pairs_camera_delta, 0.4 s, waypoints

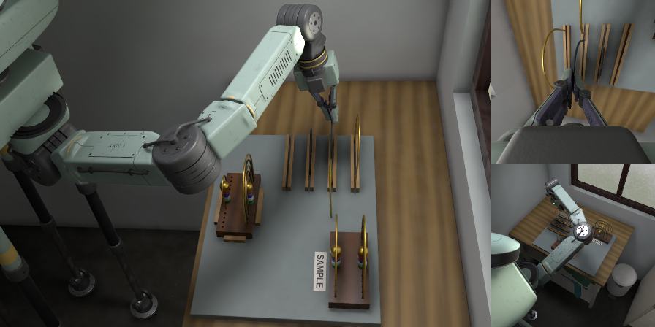R 187 -113 1367, 34 66 68, -94 15 32, 2. Base. Camera 1126, -10 -67 -74

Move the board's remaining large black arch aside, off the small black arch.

position x=+2 y=+2 z=+5 grip=-2
